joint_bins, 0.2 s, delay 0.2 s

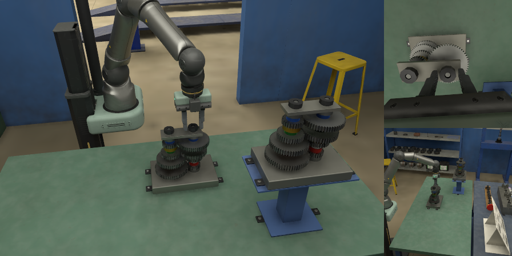R joints 57 26 -5 88 2 66 -154, 305 -475 216, 0 0 -100, 100 3 0, 42. Torso joints 477. Base. Camera 170 -1362 797, 12 83 -55, 99 -16 -2

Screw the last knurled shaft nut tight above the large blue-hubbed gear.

121 129 118 127 133 129 177 65 128 128 128 128
